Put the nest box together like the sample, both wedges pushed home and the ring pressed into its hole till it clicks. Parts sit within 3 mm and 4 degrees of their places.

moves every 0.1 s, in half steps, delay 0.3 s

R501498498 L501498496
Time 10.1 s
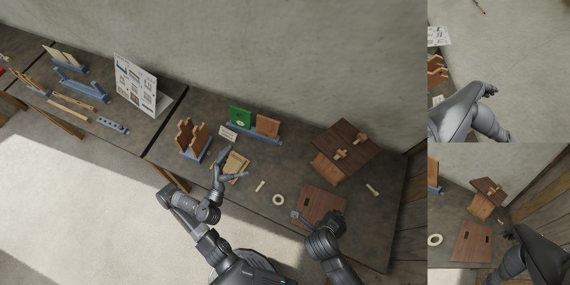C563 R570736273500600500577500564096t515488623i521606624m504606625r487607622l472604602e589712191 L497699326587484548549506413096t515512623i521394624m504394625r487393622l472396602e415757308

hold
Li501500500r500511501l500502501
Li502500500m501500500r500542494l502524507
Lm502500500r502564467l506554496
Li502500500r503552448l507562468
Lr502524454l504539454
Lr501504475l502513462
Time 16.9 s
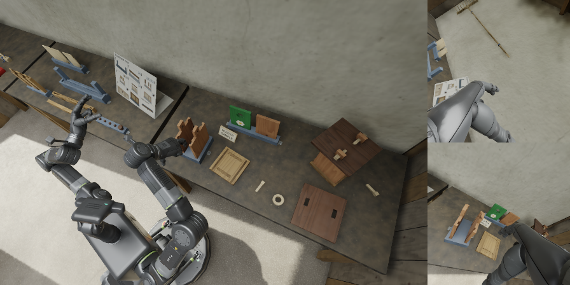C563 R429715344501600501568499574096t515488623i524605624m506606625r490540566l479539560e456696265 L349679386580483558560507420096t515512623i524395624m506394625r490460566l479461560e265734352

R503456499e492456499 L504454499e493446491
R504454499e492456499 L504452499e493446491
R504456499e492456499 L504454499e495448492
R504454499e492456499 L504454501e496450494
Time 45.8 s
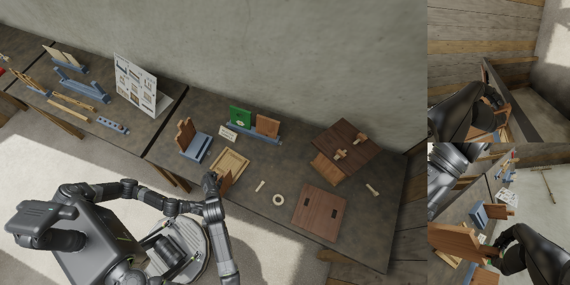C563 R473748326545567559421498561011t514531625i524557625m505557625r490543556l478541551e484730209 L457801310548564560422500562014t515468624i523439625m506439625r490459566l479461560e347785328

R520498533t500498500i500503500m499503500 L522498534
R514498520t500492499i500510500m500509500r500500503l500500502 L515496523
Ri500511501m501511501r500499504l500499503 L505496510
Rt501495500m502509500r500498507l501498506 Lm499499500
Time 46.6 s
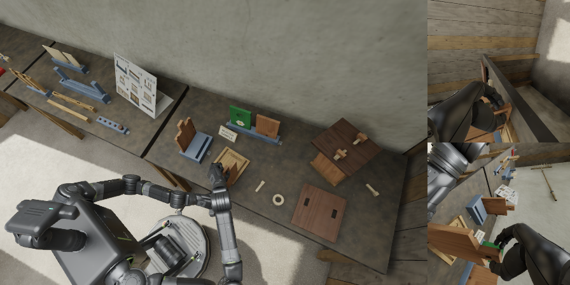C563 R479748334545567559421498561034t515521624i524570625m505570625r490541561l478540555e485731218 L464801318547564560422500562014t515468624i523439625m506439625r490459566l479461560e351782332

R500498506 L502498505
R506498517r500500502 L509498516
R516498531r500499501l501500501 L519498530
R525498541 L527498542
R533498548 L535498551
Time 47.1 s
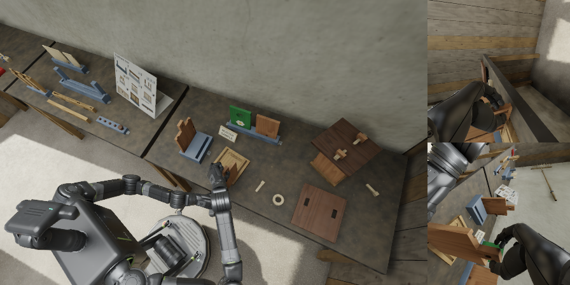C563 R479748334545567559421498561034t515522624i524571625m506571625r490541565l478539559e485731218 L464801318547564560422500562014t515468624i523439625m506438625r490459566l479461560e351781332

R540496555 L540498555m501500500
R540496555 L540498555
R536496552 L538496552
R529498543 L531496543
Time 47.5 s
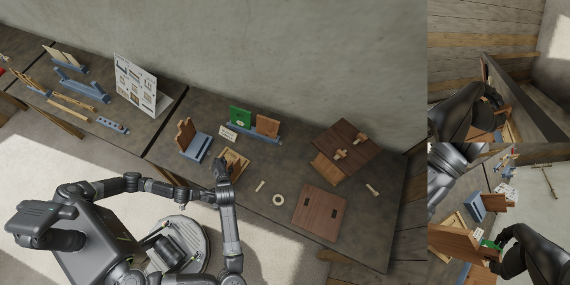C563 R484748342544567559421498561034t515522624i524571625m506571625r490540566l479539560e485732226 L469801325547564560422500562014t515468624i523439625m506439625r490459566l479461560e355778335

R521496531e497492531 L522496534
R510498519 L512498519
R504496508 Lm499499501
L499496502
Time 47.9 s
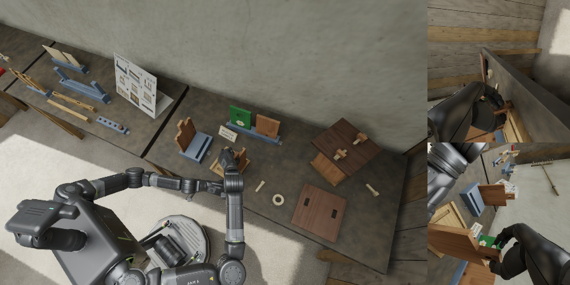C563 R492748352544567559421498561034t515522624i524571625m506571625r490540566l479539560e484732236 L477801335547564560422500562014t515468624i523439625m507439625r490459566l479461560e360773339

hold
hold
hold
R489476490t500502500i500497500m500498500 L482494480t500503500i500497500m500497499
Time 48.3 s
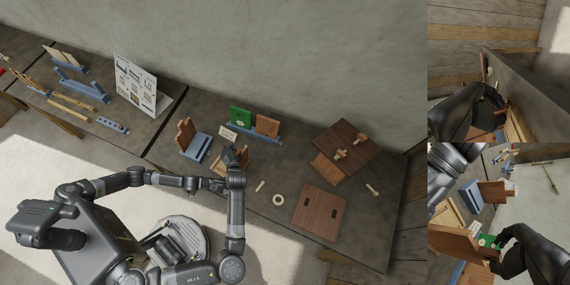C563 R494748354544567559421498561034t515522624i524571625m506571625r490540566l479539560e484731238 L479801338547564560422500562014t515468624i523439625m506438626r490459566l479461560e362772339

R479454477t500508500i500495500m500492500 L467486462t500508500i500491500m500492499
R464436459t500510500i500495500m500495500 L447472459500498500500t500514500i500486500m500487500
R449442443501500498500t500504500i500495500m500495500 L437454479500496500500t500513500i500487500m500487500
R434464429t500503500i500495500m500496500 L435438515498496499500m500492500
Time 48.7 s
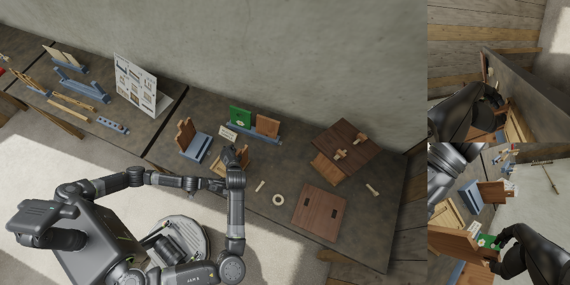C563 R493746353544567559421498561032t515523624i524570625m506570625r490540566l479539560e484731238 L478801336548564560422500562017t515469624i523437625m506437625r490459566l479461560e361772339

R424496423501498498500t500500499i500499500m500499500 L440428548497494501500
R426532424501498498500t501509498i499496499m500496499r500500499l500500499 L443422569497494501500
R434558431501498498500t499500500i500499500m501500500r500501500l500499500 L445422574497494501500
R441580440t500507499i499495499m500496499r500500499l500500499e490524428 L444420571497494501500
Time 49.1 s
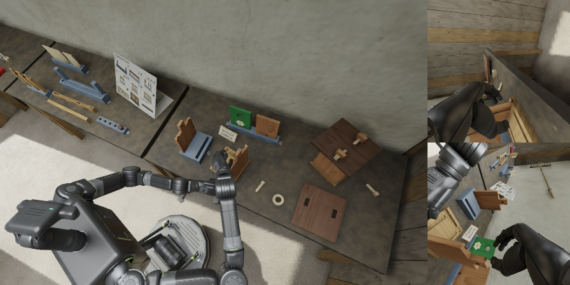C563 R483737342545566560421499562018t515530624i524564626m506563625r490540566l479539560e486727229 L466791334547564561420500561045t515483624i523423625m506423625r490459566l479461560e354775341

R446590448t499497501i500499500m500500501r500500501l500500501e488524440 L445422569
R453600455501498498500t501504499i500498499m500497499r500500499l501500500 L442420570499494502500
R458604459t501511497i500495499m500494498r500500498l500501498 L442422570499494502500
R461606462t500498501i501501501m500501500r500500501l501500500 L442420570497494503500
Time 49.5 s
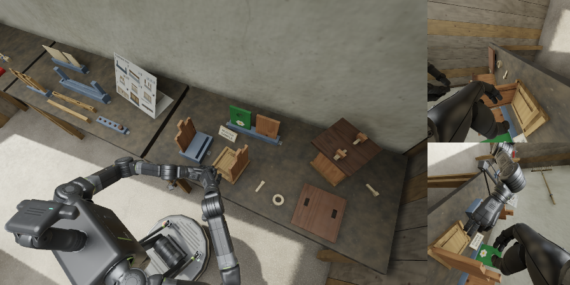C563 R471749329545565560421499561011t515535623i523561625m506561625r490540565l479539559e485731214 L456777348544566561418501557046t515484624i523423625m506423625r490459566l479461560e346770352

R464606464r500500501l500500501 L444422571497494503500
R464606464 L442424572497494501500
R466600466 L440428572497494501500
R470582472501498498500 L438434575497494501500
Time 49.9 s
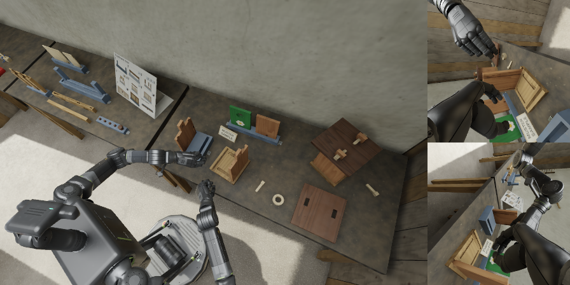C563 R463770321546565561420499560005t516539623i524559625m506558624r490540565l479539559e482737205 L445762362541567562416500555046t515484624i523423625m506423625r490459566l479461560e339762362

R478560479 L437438579497492501500
R488532487 L434450582497490503500
L435462578497490503500
L446476567497492501500
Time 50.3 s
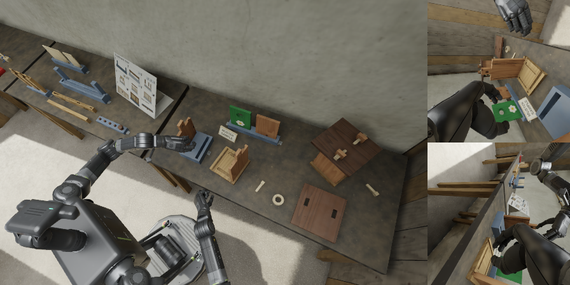C563 R457788315545564562420500560013t515533624i524561626m506561625r490540566l479539560e477745199 L433748376538568562414500551046t515484624i523423625m506423625r490459566l479461560e330753370

R500498500 L459488549497494501500
L477496528
hold
hold
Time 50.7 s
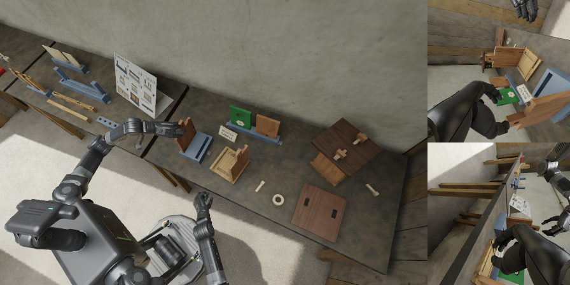C563 R456791314545564562420500559013t515533624i524561626m506561625r490540566l479539560e476747197 L422742391533570563411501546046t515484624i523423625m506423625r490459566l479461560e320746373

hold
L499498497
hold
hold
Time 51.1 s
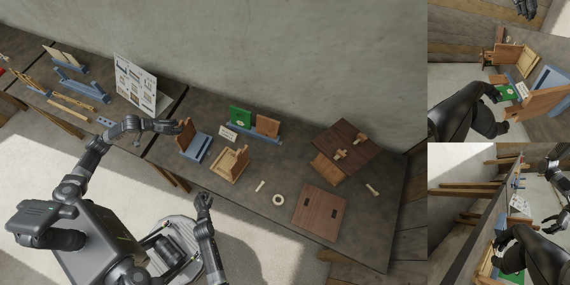C563 R456791314545564562420500559013t515533624i524561626m506561625r490540566l479539560e476747197 L420742393532571563411500545046t515484624i523423625m506423625r490459566l479461560e318745373

hold
hold
R501498498
L499498497
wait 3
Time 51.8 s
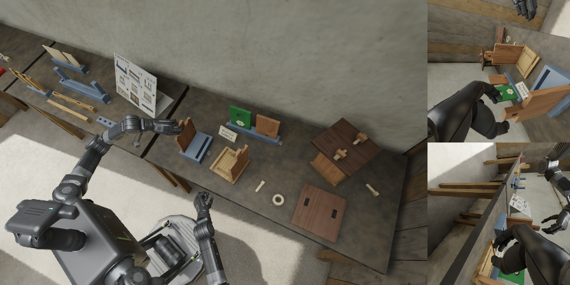C563 R456791314545564562420500559013t515533624i524561626m506561625r490540566l479539560e476747197 L420742393532571563411500545046t515484624i523423625m506423625r490459566l479461560e318745373

L507512509t500494500i500504500m500505500
L516528521
L518538528t500494500i500504500
L514532526t500495500i500504500m500504500
L506518517t500496500i500504500m500504500
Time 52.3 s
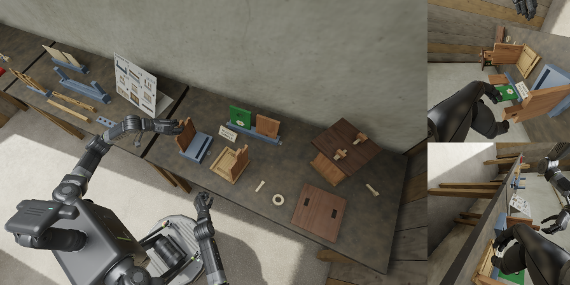C563 R457791314545564562420500559013t515533624i524561626m506561625r490540566l479539560e476747197 L421743394532571563411500545041t515481624i523424625m506425625r490459566l479461560e318745373

L502506505t500496500i500504500m500504500
L499498497500502500500t500496500i500504500m500504500
L499498497t500496500i500504500m500504500
Lt500496500i500504500m500504500
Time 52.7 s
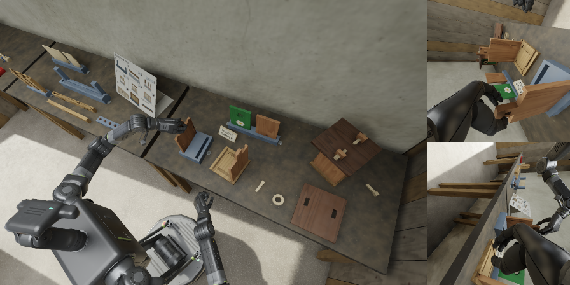C563 R457791314545564562420500559013t515533624i524561626m506561625r490540566l479539560e476747197 L423749399532571563411500545030t515475624i523430625m506430625r490459566l479461560e319748372

Lt500496500i500504500m500504500
Lt500496500i500504500m500504500
Lt500495500i500504500m500504500
Lt500495500i500504500m500505500
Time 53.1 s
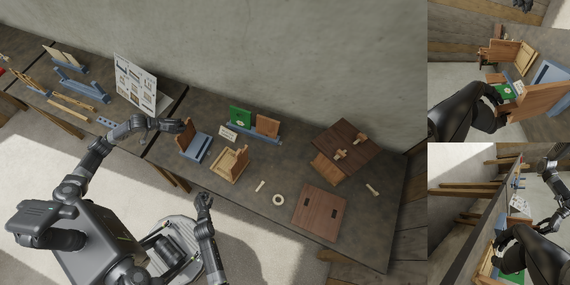C563 R457791314545564562420500559013t515533624i524561626m506561625r490540566l479539560e476747197 L424749398532571563411500546021t515471624i523434625m506435625r490459566l479461560e319748372

Lt500498500i500504500m500505500
Lt500500499i500504500m500499500
Lt501490497i500503499m500503498r500500499l500500499
Lt502480493i499506497m500507496r500500497l500500497
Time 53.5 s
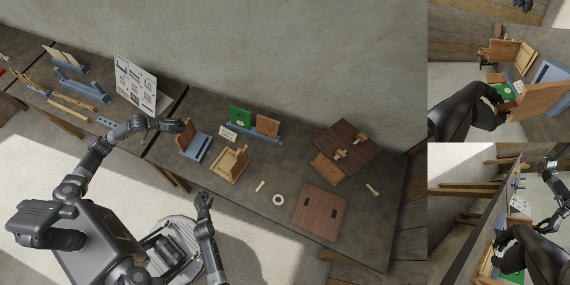C563 R457791314545564562420500559013t515533624i524561626m506561625r490540566l479539560e476747197 L424749398532571563411500546013t515467625i524439625m506439626r490459566l479461560e319748372

Lt502473490i498509496m500511495l501500497
Lt502475490i498510496r500500497
Lt502477491m499512495r500500497l501499498
Li498511496l501500498
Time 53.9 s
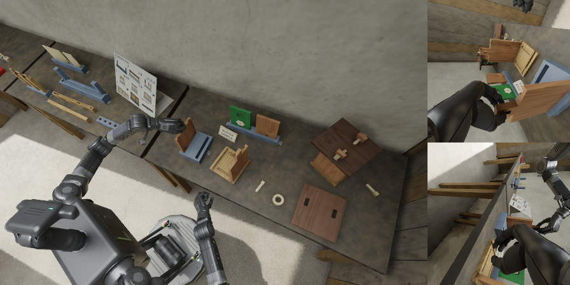C563 R457791314545564562420500559013t515533624i524561626m506561625r490540566l479539560e476747197 L424749398532571563411500546012t516466624i524439625m506439625r490459565l478461559e319748372

L498484499r500500497l500500498
L498460499r500500497l500500498
R501498498 L499434496
L498418489r500499497l500499498
L497424463
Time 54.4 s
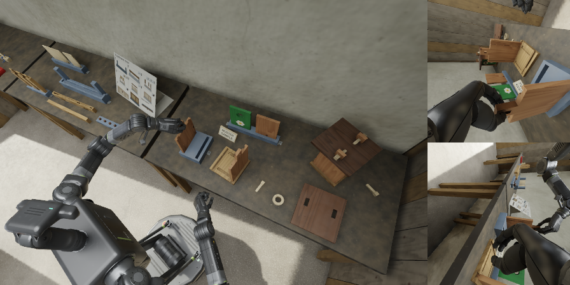C563 R457791314545564562420500559013t515533624i524561626m506561625r490540566l479539560e476747197 L423748399532571563411500546010t515465624i523439625m506440625r490460560l479460555e319747372

L491440424
L490460394500502500500r499499499l500499498
L488470383500504500500
L491476380500504500500
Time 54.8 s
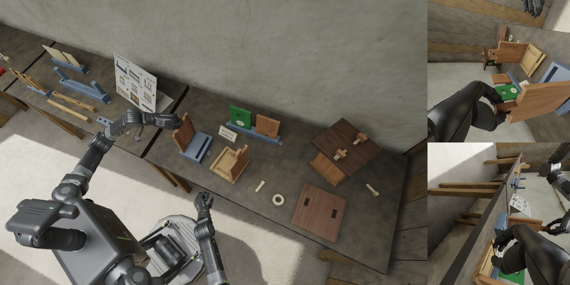C563 R457791314545564562420500559013t515533624i524561626m506561625r490540566l479539560e476746197 L423735395532571563411500546010t515465624i523439625m506440625r490459557l479459552e323742375

L497482380500504500500t501477491r500499499
L509492382500504500500
L523506385500504500500
L537522392500506500500
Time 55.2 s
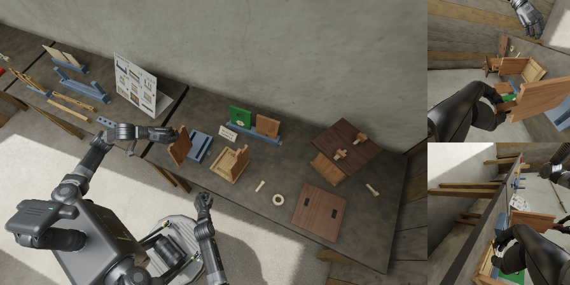C563 R457791313546564562420500559013t515533624i524561626m506561625r490540566l479539560e476746197 L421729372534571562412500548010t516465624i523439625m506440625r490458557l478458551e326740375

L550536399500506500500
L558546412500506500500
L562556423
L558554440499504497500
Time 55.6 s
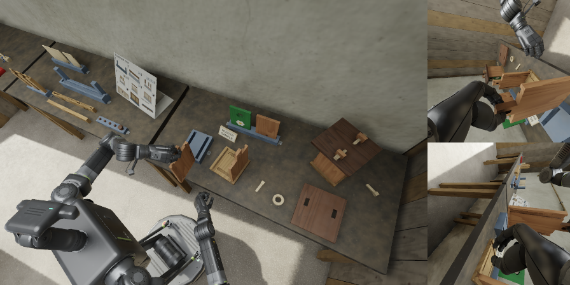C563 R457791313545564562420500559013t515533624i524561626m506561625r490540566l479539560e476746197 L427732350536571561414500551010t516465624i523439625m506440625r490458556l478458551e339741374

L548546456499504497500
L531526473
R496498501 L511510487500502500500
hold
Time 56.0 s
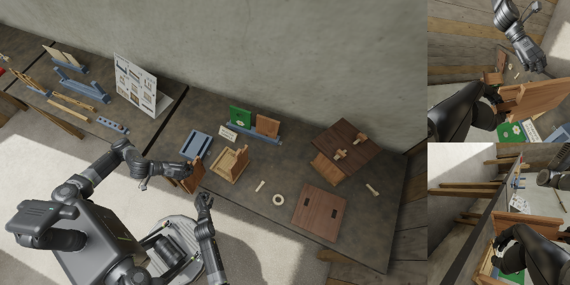C563 R457791313545564562420500560013t515533624i524561626m506561625r490540566l479539560e476746197 L439743336538571560415500553010t516465624i523439625m506440625r490458556l478458551e352746367

hold
hold
hold
hold
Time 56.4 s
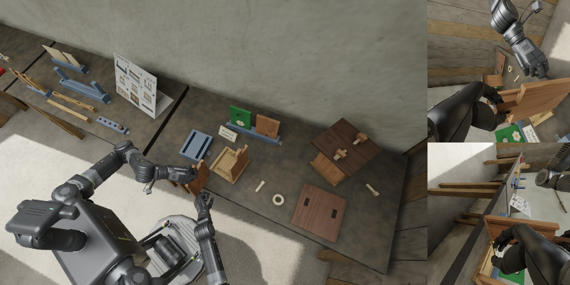C563 R457791313545564562420500559013t515533624i524561626m506561625r490540566l479539560e476747197 L442745334538571560416500554010t516465624i523439625m506440625r490458556l478458551e355749365

hold
hold
Lt500477491r500499500
R496496501 L495496502
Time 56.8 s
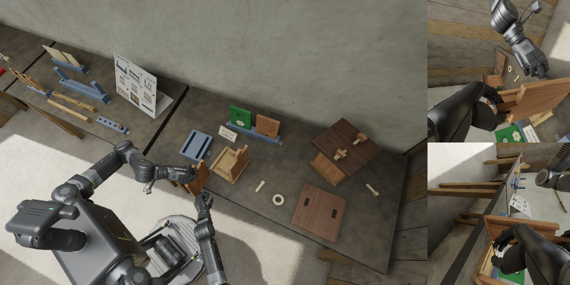C563 R457791313545564562420500559013t515533624i524561626m506561625r490540566l479539560e476746197 L442745334538571560416500554010t516465624i523439625m506440625r490458556l478458551e355749365

hold
hold
R496498501
L496498499
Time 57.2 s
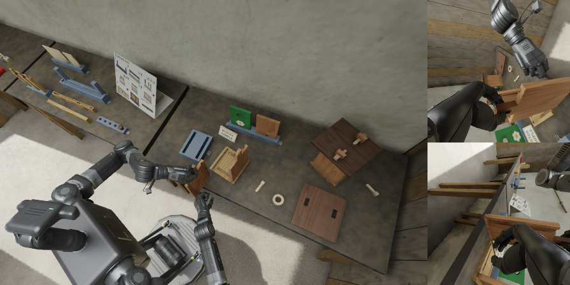C563 R457791313545564562420500559013t515533624i524561626m506561625r490540566l479539560e476746197 L442745334538571560416500554010t516465624i523439625m506440625r490457556l478458551e355749365

hold
L499500504
L503504516501504498500
L506508524502506501500
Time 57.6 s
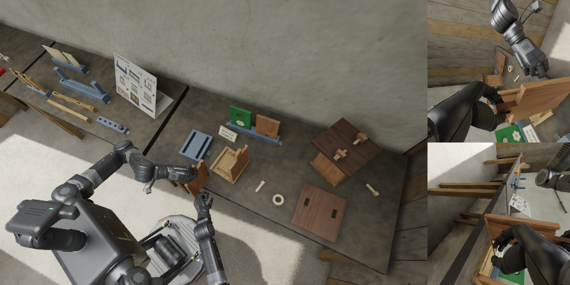C563 R457791314545564562420500559013t515533624i524561626m506561625r490540566l479539560e476747197 L442745334538571559416500554010t515465624i523439625m506440625r490457556l478458551e355749365

L507510528502506501500
R488502493 L506506524
R469508480500496500500 L505502517501502498500
R444518467500492500500 L504498508
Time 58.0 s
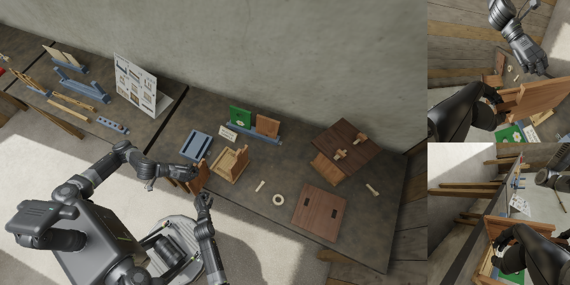C563 R457791313545564562420500559013t515533624i524561626m506561625r490540566l479539560e476747197 L444747337539570559417499556010t515465624i523439625m506440625r490457556l478458551e353749365

R422528463500490500500 L501496504
R413534481498492499500 L501496503
R414534513498494499500 L502496501
R436528541 L503498499
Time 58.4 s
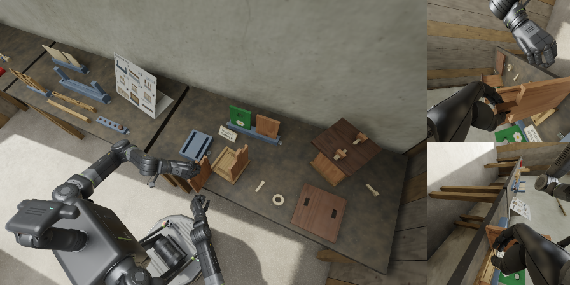C563 R450793309543564563418500557013t515533624i524561626m506561625r490540566l479539560e474748195 L445748340541570559418500557010t515465624i523439625m506440625r490457556l478458551e351749366

R462522552 L503498499
R488512549 L503498499
R507504539 L503498499
R514498526 L501498498500502500500t499478491i499510496m499512494
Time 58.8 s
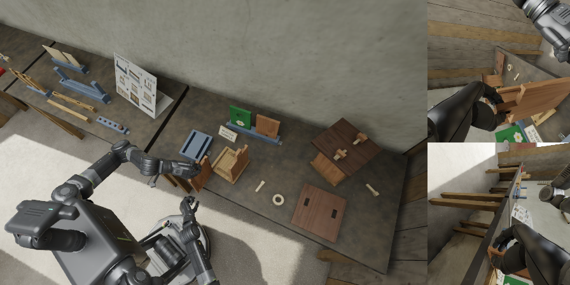C563 R436800312541565564416500554013t515533624i524561626m506561625r490540566l479539560e469759198 L446748340541570559418500557010t515465624i523439625m506440625r490457556l478458551e352749366

R508498518502502501500 L497498501
R501496515502504501500 L495498507500504500500
R497498514500506500500 L494498511500506500500
R494498515500506500500 L495498513500506500500
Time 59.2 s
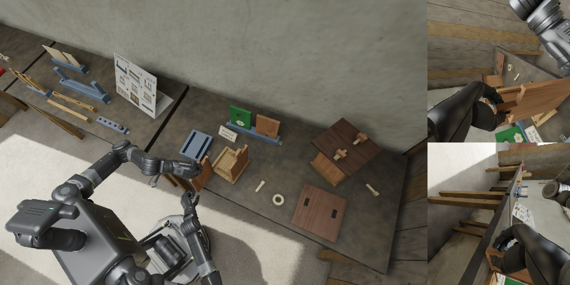C563 R436801319541565564416501554013t515533624i524561626m506561625r490540566l479539560e468763206 L447748340541570559418500557010t515465624i523439625m506440625r490457556l478458551e352749366

R494498515501506498500 L497498514500506500500
R498498512 L498498510
R498498506500502500500
R499498502
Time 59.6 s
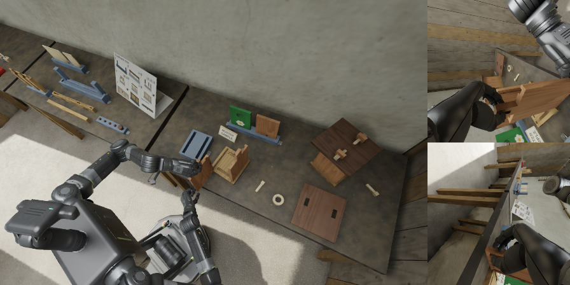C563 R437801323544565563418500557013t515533624i524561626m506561625r490540566l479539560e467765209 L447748343543570557420500560010t515465624i523440625m505440625r490457556l478458551e350749367

hold
hold
hold
hold
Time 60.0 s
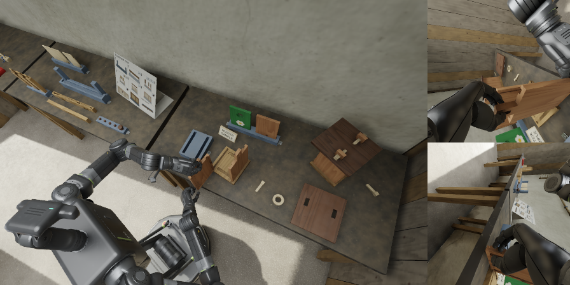C563 R436801324544565562419500558013t515533624i524561626m506562625r490540566l479539560e466767210 L447748344544570556421500561010t515465624i523440624m505440625r490457556l478458551e349748367

hold
L499500497
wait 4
R507498511 L509500512t500488497i500505499m500506498
R515498523 L520498522t501500500i500500501m500501500
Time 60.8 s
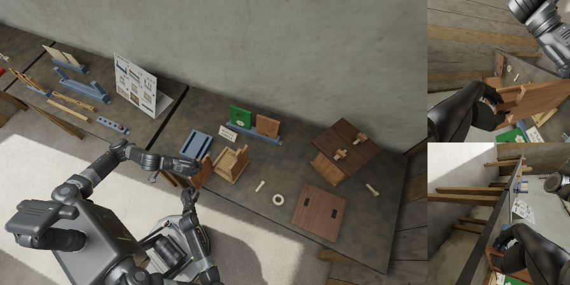C563 R436801324544564562419500558013t515533624i524561626m506562625r490540566l479539560e466767210 L447748343544570557421500561010t514465624i523440624m505440625r490457556l478458551e349749367

R523498536 L528500534t500501500i500499500m500499500
R526500539 L531500537t500501500i500498500m500498500
R528500540 L531500539t500501499i500497499m500498499
R526498535 L526498535t500502500i500497500m500497500
R517496523m500500501 L515496523t500510499i500491500m500492500r500502503l500501503
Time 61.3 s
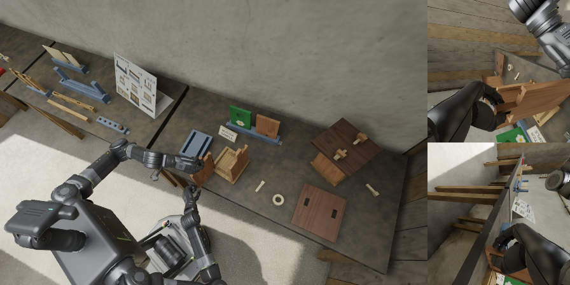C563 R439801327545564562419500558013t515533624i524561626m506561625r490540566l479539560e467766213 L450748346544570557421499561013t515468625i524439625m505439625r490457556l478458551e350748367

Lt500509500m500492500r500501503
Li500495500m501494500r500502507l501502506
Ll500501504
Lr500500504l500500502
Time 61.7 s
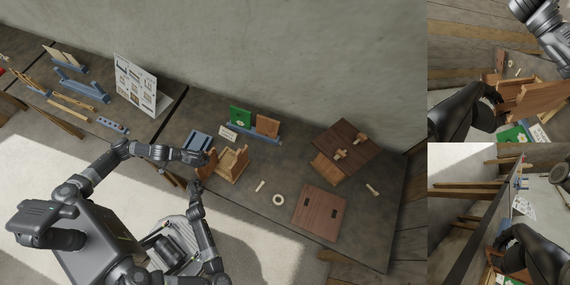C563 R444801334545565562419500558014t515533624i524561626m506562625r490540566l479539560e469764219 L455749353543570556421499561021t514471624i524435625m505435625r490457557l478459551e352746367

Li500499500m500499500r500500502l500500502
Lr500500502
Lt501500500
Rm500500499 Ll501500502
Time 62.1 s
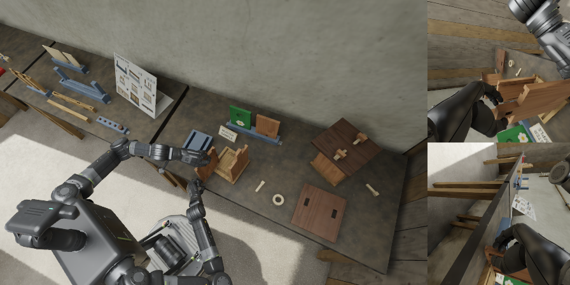C563 R444801334544564562419500558014t515533624i524561626m506561626r490540566l479539560e469764219 L455748353544570557421499561033t514477624i524429625m506429625r490459563l478460556e352746367

R498500499 Lr500501501
hold
hold
hold
R507498509 L505498508
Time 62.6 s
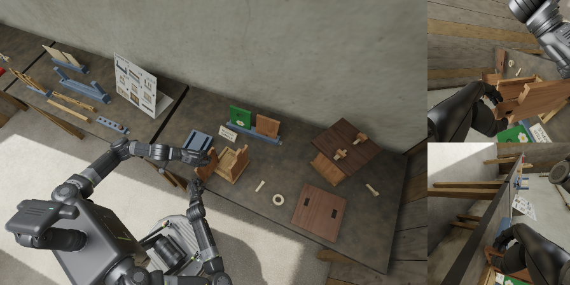C563 R444801334545565562419500558014t515533624i524561626m506561625r490540566l479539560e469764219 L455748353544570557421499561034t515478624i524428625m506428625r490459565l479461559e352746367

R516498521 L514498520
R526498535m500501501 L524498534
R531498543 L529498543
R535498549 L535498551
R538498552 L538498552
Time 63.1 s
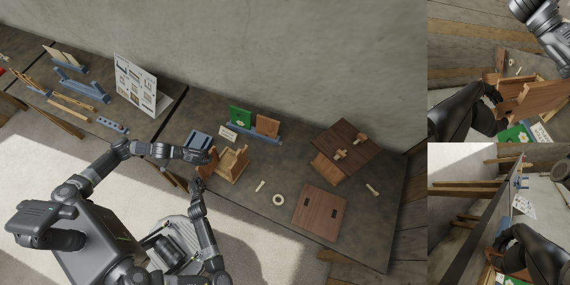C563 R446801337544565562419500558013t515533624i524561626m506561624r490540566l479539560e470764221 L457748356544570557421499561034t515478624i524428625m506428625r490460566l479461559e352746367

R536496552 L536496552
R533496548 L532498546
R527496537 L525498537
R518498526 L517496523
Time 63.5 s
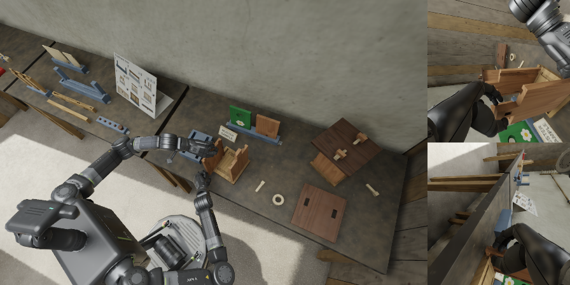C563 R453801347544565562419500558014t515533624i524561626m506561625r490540566l479539560e472760229 L465749366543570556421499561034t515478624i524428625m506428625r490460566l479461559e355743367

R509498512 L507496511
L501496503
hold
hold
